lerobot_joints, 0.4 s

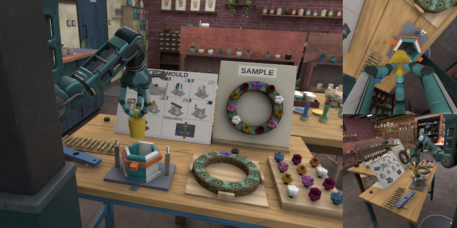R joints 35 -10 135 22 -90 152, 323 -120 224, 1 0 -100, -100 0 -1, 15, tips 0 -16 152, 13 8 152, -14 8 153. Torso joints 821. Base. Camera -412 -325 520, 92 11 -37, 14 -99 4
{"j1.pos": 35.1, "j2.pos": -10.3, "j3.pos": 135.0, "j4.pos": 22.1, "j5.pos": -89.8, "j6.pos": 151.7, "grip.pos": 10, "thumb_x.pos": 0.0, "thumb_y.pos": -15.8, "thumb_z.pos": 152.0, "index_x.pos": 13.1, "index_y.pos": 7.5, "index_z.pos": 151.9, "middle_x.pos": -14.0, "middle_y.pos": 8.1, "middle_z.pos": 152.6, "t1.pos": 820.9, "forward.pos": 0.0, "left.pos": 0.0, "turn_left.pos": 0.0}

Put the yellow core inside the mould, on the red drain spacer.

{"j1.pos": 43.5, "j2.pos": -15.6, "j3.pos": 126.0, "j4.pos": 24.9, "j5.pos": -78.2, "j6.pos": 142.3, "grip.pos": 0, "thumb_x.pos": 0.0, "thumb_y.pos": -3.2, "thumb_z.pos": 145.6, "index_x.pos": -1.8, "index_y.pos": -1.4, "index_z.pos": 142.6, "middle_x.pos": 2.8, "middle_y.pos": -2.8, "middle_z.pos": 142.8, "t1.pos": 821.0, "forward.pos": -0.1, "left.pos": 0.0, "turn_left.pos": 0.0}
